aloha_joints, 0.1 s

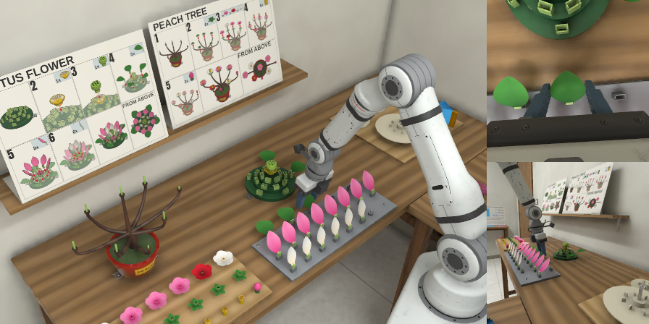R joints 20 34 119 0 16 -1, 530 -173 36, 18 -7 -98, -33 -94 0, 52. Torso joints 453. Camera 59 990 1188, 40 -67 -63, -86 -52 1
[0.352, 0.586, 2.074, 0.001, 0.286, -0.019, 0.47, 0.453]

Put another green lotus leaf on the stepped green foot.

[0.352, 0.586, 2.074, 0.001, 0.286, -0.019, 0.44, 0.453]
